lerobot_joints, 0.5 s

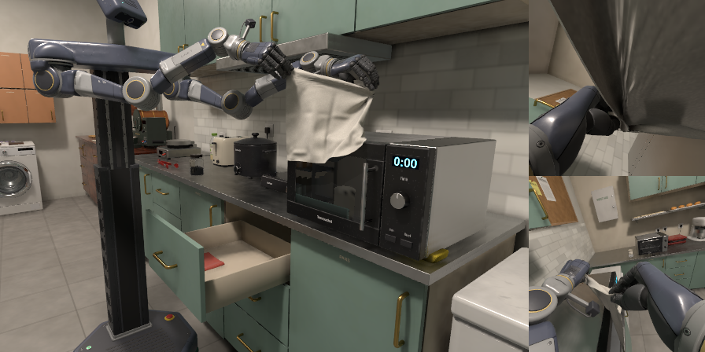R joints -46 86 -15 34 -18 -57 87, 621 335 1392, 37 71 -60, 93 -30 22, 0, tips 13 43 125, 22 50 126, 4 51 127, -13 47 121, -27 49 109. L joints 24 80 17 33 28 -45 -73, 799 494 1338, 67 34 -66, -74 38 -56, 0, tips 15 -40 125, 18 -51 126, 4 -49 126, -12 -47 122, -28 -49 109. Torso joints 742. Camera 1411 -346 1271, -78 59 -19, 60 80 0
{"right_j1.pos": -45.7, "right_j2.pos": 86.1, "right_j3.pos": -14.5, "right_j4.pos": 33.7, "right_j5.pos": -18.0, "right_j6.pos": -57.1, "right_j7.pos": 87.1, "right_grip.pos": 0, "right_thumb_x.pos": 12.9, "right_thumb_y.pos": 42.6, "right_thumb_z.pos": 124.7, "right_index_x.pos": 21.8, "right_index_y.pos": 50.5, "right_index_z.pos": 125.7, "right_middle_x.pos": 4.0, "right_middle_y.pos": 50.6, "right_middle_z.pos": 126.7, "right_ring_x.pos": -12.5, "right_ring_y.pos": 46.9, "right_ring_z.pos": 121.2, "right_little_x.pos": -27.2, "right_little_y.pos": 48.6, "right_little_z.pos": 109.2, "left_j1.pos": 23.7, "left_j2.pos": 80.0, "left_j3.pos": 16.5, "left_j4.pos": 33.4, "left_j5.pos": 27.9, "left_j6.pos": -44.6, "left_j7.pos": -73.4, "left_grip.pos": 0, "left_thumb_x.pos": 15.0, "left_thumb_y.pos": -40.2, "left_thumb_z.pos": 125.2, "left_index_x.pos": 18.2, "left_index_y.pos": -51.1, "left_index_z.pos": 125.7, "left_middle_x.pos": 3.8, "left_middle_y.pos": -49.0, "left_middle_z.pos": 125.8, "left_ring_x.pos": -12.5, "left_ring_y.pos": -46.9, "left_ring_z.pos": 121.8, "left_little_x.pos": -28.0, "left_little_y.pos": -48.7, "left_little_z.pos": 109.3, "t1.pos": 742.0}

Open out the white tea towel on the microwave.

{"right_j1.pos": -48.4, "right_j2.pos": 92.7, "right_j3.pos": -13.1, "right_j4.pos": 18.3, "right_j5.pos": -10.7, "right_j6.pos": -44.4, "right_j7.pos": 72.4, "right_grip.pos": 0, "right_thumb_x.pos": 17.6, "right_thumb_y.pos": 64.8, "right_thumb_z.pos": 115.2, "right_index_x.pos": 19.6, "right_index_y.pos": 38.7, "right_index_z.pos": 120.9, "right_middle_x.pos": 4.6, "right_middle_y.pos": 42.3, "right_middle_z.pos": 122.6, "right_ring_x.pos": -12.5, "right_ring_y.pos": 47.6, "right_ring_z.pos": 122.0, "right_little_x.pos": -27.1, "right_little_y.pos": 48.6, "right_little_z.pos": 109.2, "left_j1.pos": 29.1, "left_j2.pos": 80.1, "left_j3.pos": 17.7, "left_j4.pos": 32.8, "left_j5.pos": 27.2, "left_j6.pos": -44.5, "left_j7.pos": -71.4, "left_grip.pos": 0, "left_thumb_x.pos": 17.4, "left_thumb_y.pos": -63.7, "left_thumb_z.pos": 115.2, "left_index_x.pos": 19.4, "left_index_y.pos": -36.8, "left_index_z.pos": 120.0, "left_middle_x.pos": 4.9, "left_middle_y.pos": -43.1, "left_middle_z.pos": 122.6, "left_ring_x.pos": -12.4, "left_ring_y.pos": -47.7, "left_ring_z.pos": 121.7, "left_little_x.pos": -27.9, "left_little_y.pos": -49.4, "left_little_z.pos": 109.3, "t1.pos": 742.0}
